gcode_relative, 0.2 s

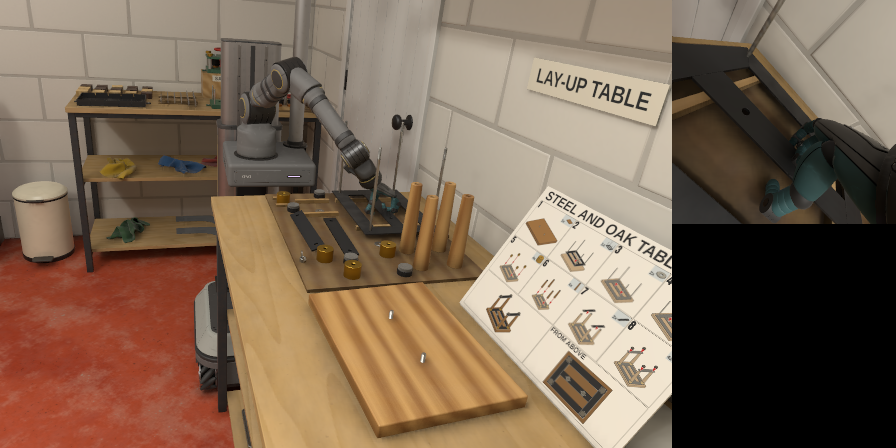R 479 316 8, 0 0 -100, -2 100 0, 31, tips 13 9 91, 13 69 91, 5 37 63. Base. Camera 1758 -214 571, -88 27 -40, 26 96 9

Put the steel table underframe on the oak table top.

G91 G1 X0.0 Y0.0 Z0.0 A0.0 B0.0 C0.0 S24.0
M100 (thumb) 0.0 3.6 0.0
M100 (index) 0.0 -3.6 0.0
